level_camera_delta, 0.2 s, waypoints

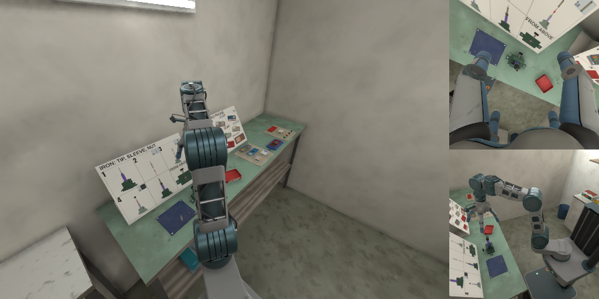R -119 424 644, -3 99 12, 83 -5 56, 160, tips 0 -93 158, 93 0 158, 0 93 158, -93 0 158. Base. Camera 734, 0 56 83, 100 0 0

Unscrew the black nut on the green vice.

R490515501491488498500t500500500i500500500m500500500r500500500 B500500500
